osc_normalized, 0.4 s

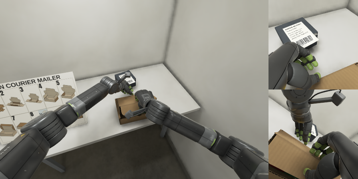R 481 -85 131, 34 6 -94, 93 13 34, 37, tips 15 19 124, 21 70 125, 4 72 125, -13 69 121, -27 70 109. L 619 -59 72, -6 -57 -82, -99 -6 12, 14, tips 16 -34 124, 21 -63 125, 4 -62 126, -13 -63 122, -27 -65 109. Base. Head -7 46. Camera 71 -11 662, 69 -8 -72, -12 -99 0

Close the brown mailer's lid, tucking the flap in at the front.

[0.029, 0.006, -0.069, 0.000, -0.093, -0.011, 0.53, 0.000, -0.022, 0.001, 0.000, 0.012, 0.000, 0.006, 0.007, 0.000, 0.000, 0.000, 0.000, 0.000, 0.000, 0.000, 0.000, 0.000, 0.000, 0.000, 0.000, 0.000, 0.55, -0.007, 0.025, 0.001, 0.000, 0.000, 0.000, 0.000, 0.000, 0.000, 0.000, 0.000, 0.000, 0.000, 0.000, 0.000, 0.000, 0.000, 0.000, 0.000, 0.000]
